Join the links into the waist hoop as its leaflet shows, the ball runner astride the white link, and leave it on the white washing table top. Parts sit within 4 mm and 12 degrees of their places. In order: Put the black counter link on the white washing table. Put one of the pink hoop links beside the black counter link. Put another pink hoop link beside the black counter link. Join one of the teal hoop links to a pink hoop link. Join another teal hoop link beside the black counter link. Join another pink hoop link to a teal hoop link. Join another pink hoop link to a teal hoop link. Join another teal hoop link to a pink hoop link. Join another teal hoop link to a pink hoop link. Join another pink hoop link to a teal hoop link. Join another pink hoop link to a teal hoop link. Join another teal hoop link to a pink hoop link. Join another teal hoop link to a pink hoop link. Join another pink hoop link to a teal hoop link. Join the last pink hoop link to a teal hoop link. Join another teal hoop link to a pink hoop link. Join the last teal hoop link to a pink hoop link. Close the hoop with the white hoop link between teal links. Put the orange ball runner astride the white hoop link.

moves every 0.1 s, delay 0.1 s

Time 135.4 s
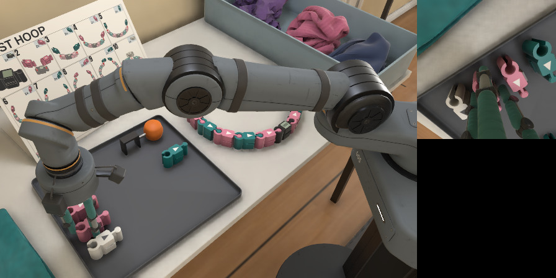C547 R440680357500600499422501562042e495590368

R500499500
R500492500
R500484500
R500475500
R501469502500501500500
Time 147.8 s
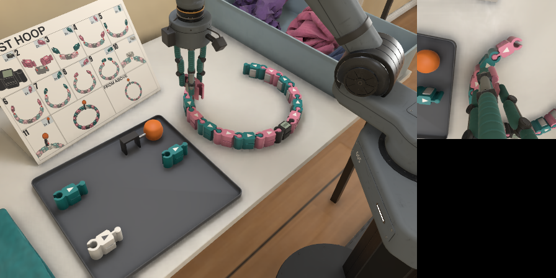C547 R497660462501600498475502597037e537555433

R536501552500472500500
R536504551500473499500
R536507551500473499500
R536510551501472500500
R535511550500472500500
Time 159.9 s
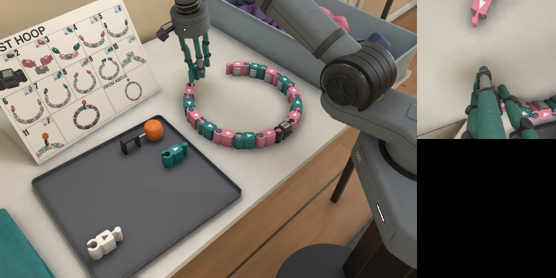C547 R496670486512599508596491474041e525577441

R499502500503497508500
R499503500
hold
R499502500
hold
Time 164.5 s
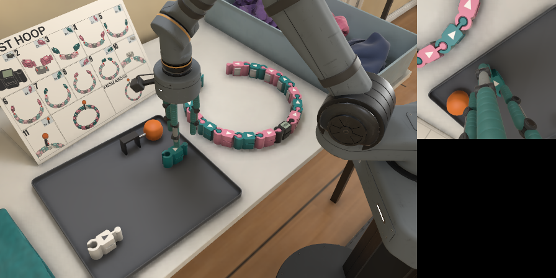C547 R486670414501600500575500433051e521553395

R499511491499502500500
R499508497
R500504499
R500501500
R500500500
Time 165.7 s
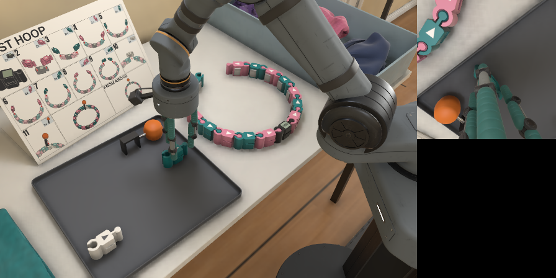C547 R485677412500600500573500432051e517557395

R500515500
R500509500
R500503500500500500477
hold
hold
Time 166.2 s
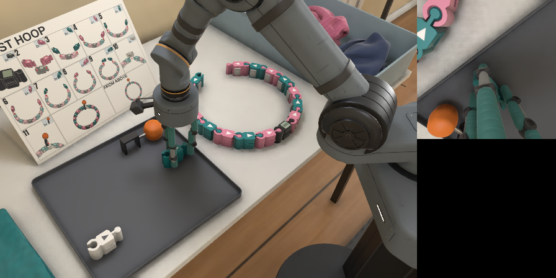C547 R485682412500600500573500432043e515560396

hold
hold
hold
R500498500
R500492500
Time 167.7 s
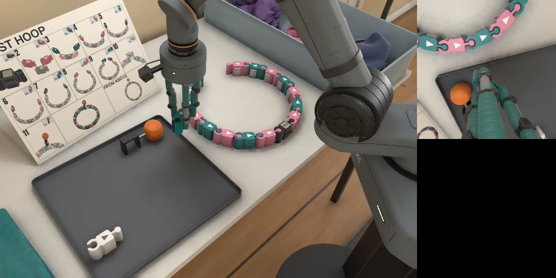C547 R491660432500600500599500488038e528549406

R514499547500458500500
R515501547500457500500
R515501546500457500500
R515500547500458500500
R514500547501458501500
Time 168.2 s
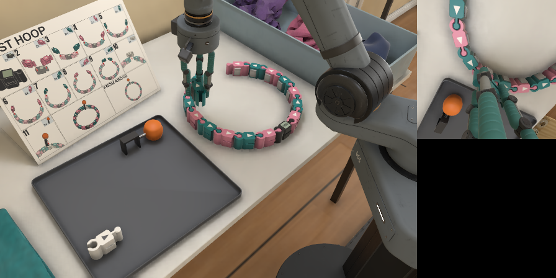C547 R497660454500600499583500556038e533552424

R514501547500457501500
R515501547500457500500
R515502547500457500500
R514503547501458501500
R514508547501458501500
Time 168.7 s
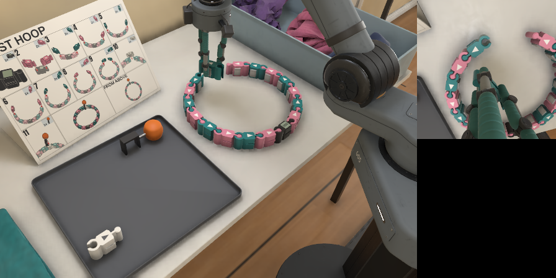C547 R505661480500600499518501598038e539560443

R514513545501458500500
R512514539500464500500
R509512531500471500500
R506512521501481501500
R503512512501489501500
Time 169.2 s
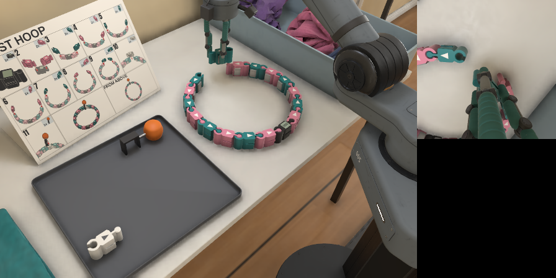C547 R511667500501600499455501589038e543573457

R501510506501495500500
R500507501
R499504500
hold
hold
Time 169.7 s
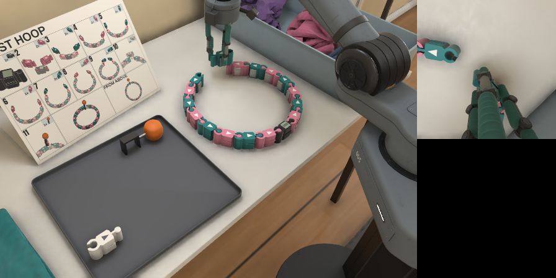C547 R511671503500600500449500586038e543576458

hold
R501500499
R502502499500501501500
R501505500
R501507500
R500510500
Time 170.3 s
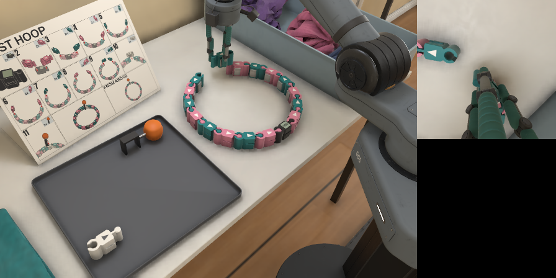C547 R511672502499600500450500587038e543576458

R500513500
R500514500
R500514500
R500514499
R500512499
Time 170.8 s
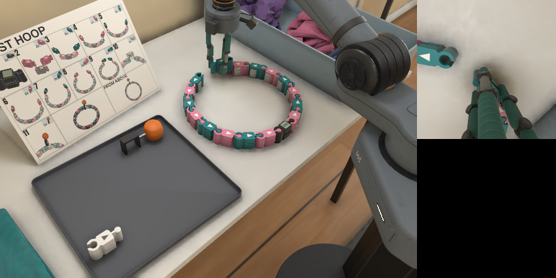C547 R511680502500600500450500587038e542580459

R500509500
R500506500
R500503500
hold
hold
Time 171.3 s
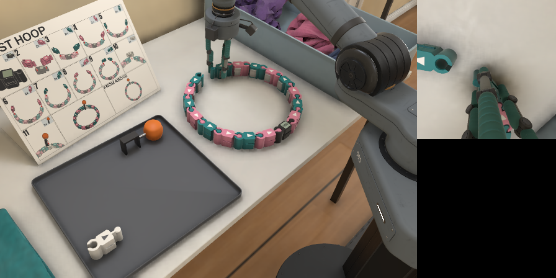C547 R511683502499600500450500587038e542581460

R500500500500500500510
R500500500500500500508
hold
R500500500
R500498500
R500495500
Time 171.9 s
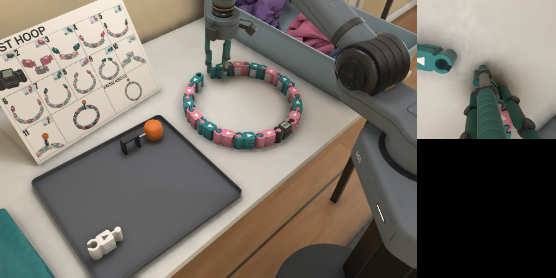C547 R511682502499600500450500587047e542581460

R500488500500499500500
R500481500
R498476495500499500500
R495476487500498500500
R489478474500494500504
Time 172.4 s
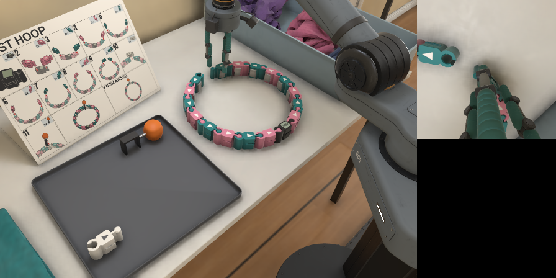C547 R511674501499600500449499586047e542573456

R483481461499491499500
R478485450499489499500
R476489443500488499500
R475491440500488500500
R475493439499487500500
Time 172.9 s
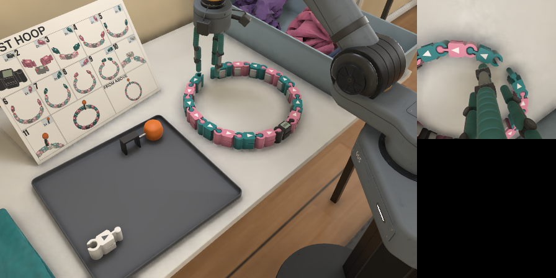C547 R501665476499600501434499575051e536558439

R475496440499487499500
R475499440499487499500
R475500440499487499500
R475499440499487500500
R475500440500487500500
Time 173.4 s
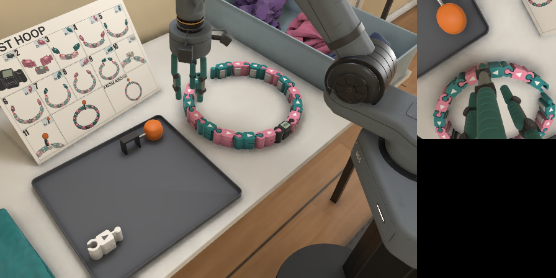C547 R488664444500600500418500557051e528553419

R474500440500487500500
R475500440499487500500
R475500441499487500500
R475500441500487500500
R475500440500487500500
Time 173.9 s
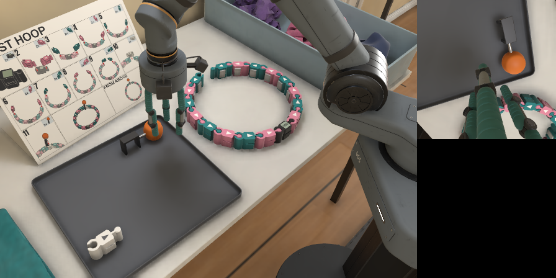C547 R476664411500600500407500535051e519552399

R475500440499487500500
R474499440499487500500
R475501440500487500500
R475504440500487500500
R475508440500487501500
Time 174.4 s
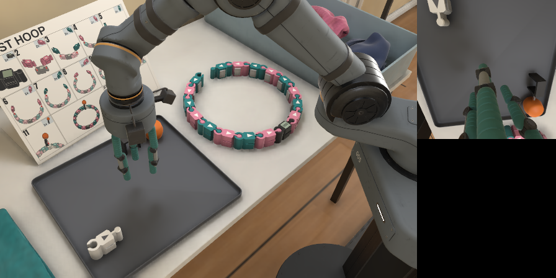C547 R463664378501600501401501512051e510558378

R474511440499487501500
R476511445499488501500
R480510455500490501500
R486509468500493501500
R491510480499496501500
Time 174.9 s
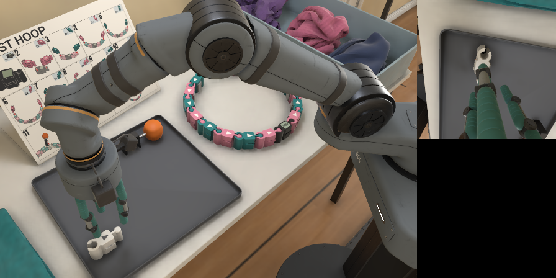C547 R452669350501600501400501490051e503571361

R495510491
R498508498
R500504500
R500501500
hold
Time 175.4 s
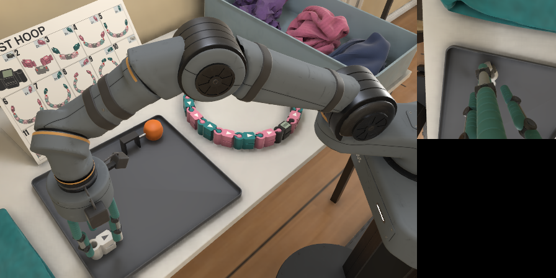C547 R450673346500600500401500488051e502573359

hold
R500506500500499500500
R500511499
R500513499
R500511499
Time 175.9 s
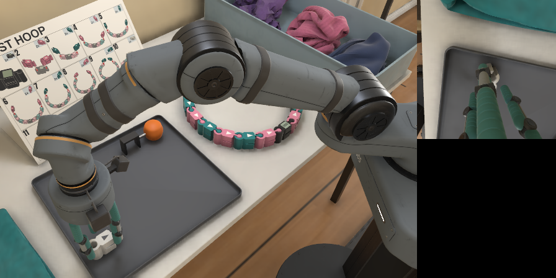C547 R450677346500600500401500487051e501575359

R500506500
R500502500500500500478
hold
hold
hold
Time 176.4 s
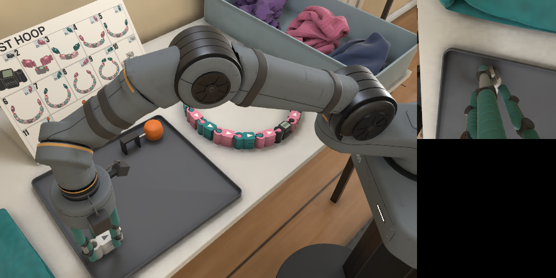C547 R450678346500600500401500487043e500576359

hold
hold
R500499500
R500492500
R500484501
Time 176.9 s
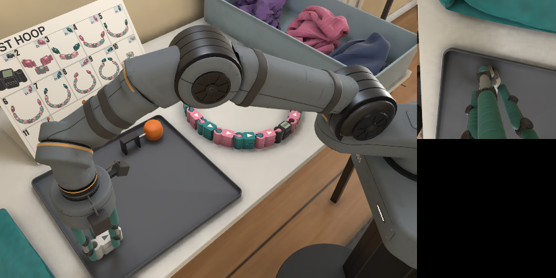C547 R450677346500600500401500487041e501575359

R500474501
R501469502500501500500
R503471508500505500500
R507477518500511499500
R512482532500519499500
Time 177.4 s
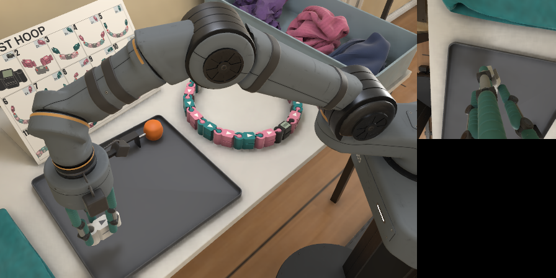C547 R452662351500600500400500499041e505567362

R516485544500526499500
R520488552500531499500
R522490556500533499500
R522493558500534500500
R522496559500534500500
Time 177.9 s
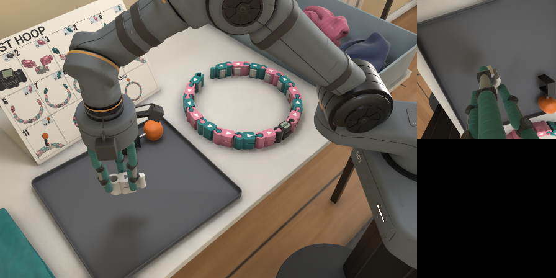C547 R461657377499600500413500550041e513555379

R522498558500535499500
R522499558501535499500
R522500558501534499500
R522501558500534499500
R522500558500534500500
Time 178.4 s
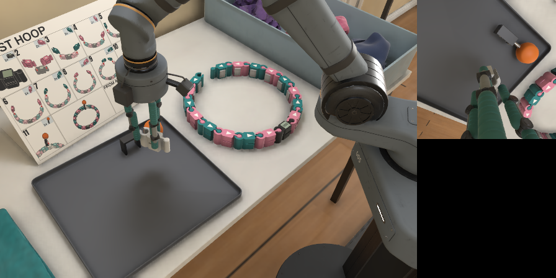C547 R472657409500600499461501592041e520551397

R521500558501534500500
R521500558501535500500
R522501558500535500500
R522501558500534500500
R522500558501534500500
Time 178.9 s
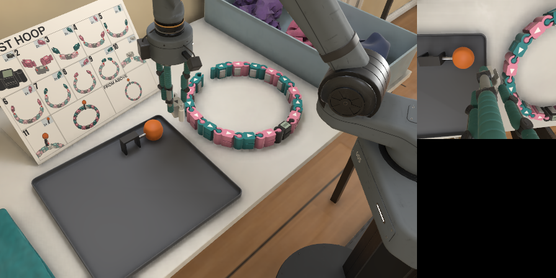C547 R483657440500600499525501597041e526552415

R521500558501534500500
R521501557501534500500
R522504558500534500500
R522506558500534500500
R522509558501534500500
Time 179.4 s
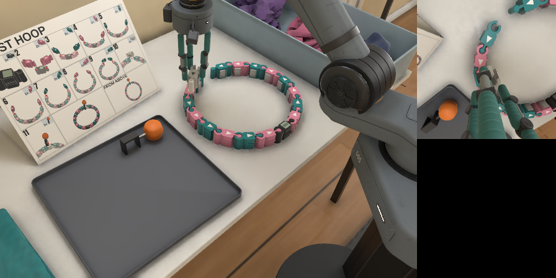C547 R494658472500600499578501562041e531560435

R520511557501534500500
R517511549501529500500
R514511539501523501500
R509511526502515500500
R505511515502508500500
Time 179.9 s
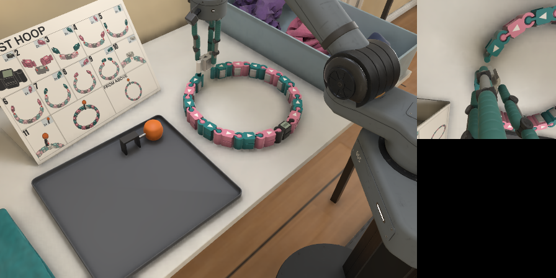C547 R502664496500600499598500518041e536574451

R500510505501503500500
R500508501
hold
R500501500
hold
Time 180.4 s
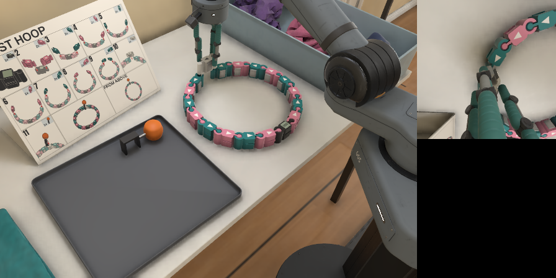C547 R502668497500600500599500515041e535576452

hold
R500501500
R500502500500501500500
R500503500
R500506500
R500509500
R500512500
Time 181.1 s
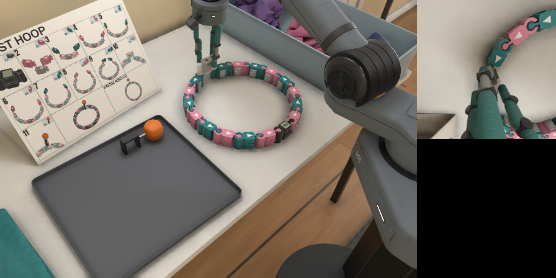C547 R503670497500600500599500514041e535578452

R500514500
R500515500
R500515501
R500513501
R500511501
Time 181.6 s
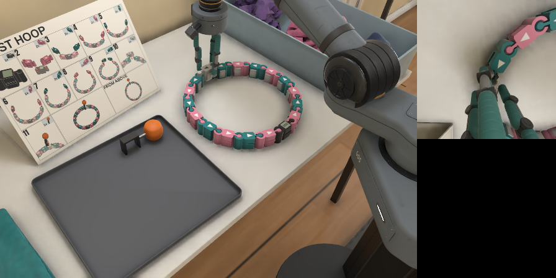C547 R503678497500600500599500514041e534582453

R500508500
R500505500
hold
hold
R499501501500500500510
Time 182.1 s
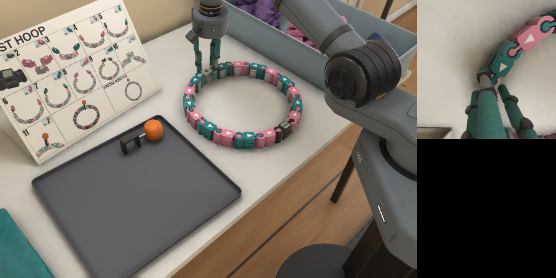C547 R503679497500600500599500514041e534583454

R499501501500500500504
hold
hold
R500498500
R501495499
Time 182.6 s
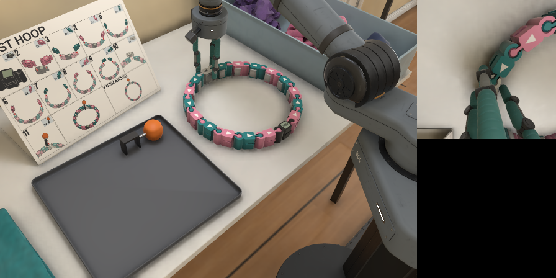C547 R502680498500600500599500514045e534583454

R501493499
R500491500
R498486496501502500500
R494478489501504500500
R486473476501506499519
